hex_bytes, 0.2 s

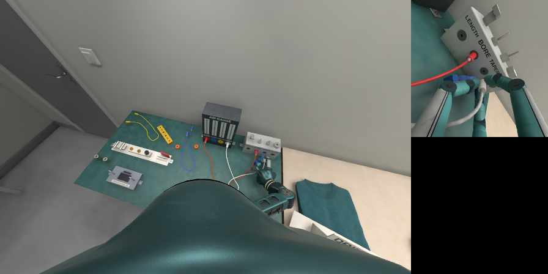R 342 740 328, 25 29 93, 88 -46 -9, 5, tips 0 -7 149, 17 10 150, -6 3 148. Base. Camera 1598, 0 83 55, 100 0 0

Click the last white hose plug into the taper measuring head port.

8057F688A83687982AFFF800800800800800800800800800800800800
